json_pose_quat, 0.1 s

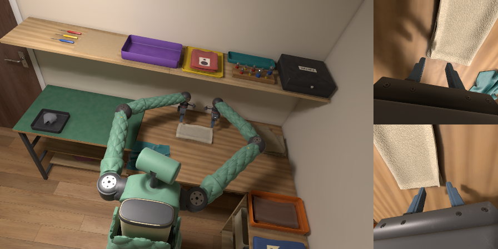R 859 -364 78, -21 0 -98, 98 -1 -21, 48. L 861 -102 80, -21 0 -98, -98 1 21, 47. Base. Camera -565 -65 1547, 68 -4 -73, 9 -99 15
{"right": {"position": [0.859, -0.364, 0.078], "rotation": [0.074, -0.706, -0.701, 0.074], "gripper": 0.048}, "left": {"position": [0.861, -0.102, 0.080], "rotation": [0.073, 0.700, -0.707, -0.075], "gripper": 0.047}, "base": [0.000, 0.000, 0.000]}

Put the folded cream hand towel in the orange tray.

{"right": {"position": [0.856, -0.353, 0.073], "rotation": [0.066, -0.706, -0.702, 0.066]}, "left": {"position": [0.858, -0.111, 0.074], "rotation": [0.065, 0.701, -0.708, -0.066]}}
